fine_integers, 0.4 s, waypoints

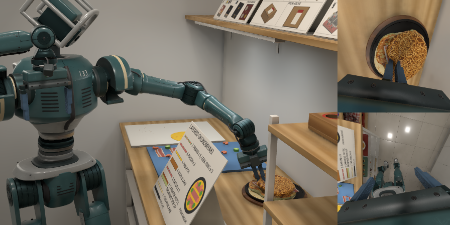R 323 -141 398, 0 0 -100, 0 -100 0, 110. L 465 587 63, 21 27 -94, 59 73 34, 7. Base. Camera 1488 -551 711, -79 56 -25, 58 82 0
32317,-14099,39781,-31393,9,-4,11000,46488,58714,6282,9999,28176,5027,701,0,0,0

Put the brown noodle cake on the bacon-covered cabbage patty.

32328,-14095,39780,-31394,9,-2,11000,46475,58855,6283,9993,28187,5019,483,-17,9,2
